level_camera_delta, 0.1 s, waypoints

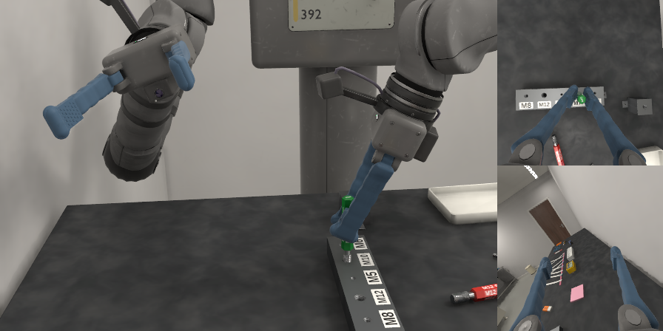R -134 151 608, -8 7 -99, -93 34 10, 124. L 105 346 708, -39 92 8, 16 -1 99, 11. Camera 421, -1 35 94, 100 4 0

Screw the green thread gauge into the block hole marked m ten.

R500500500 L500501501500585502489
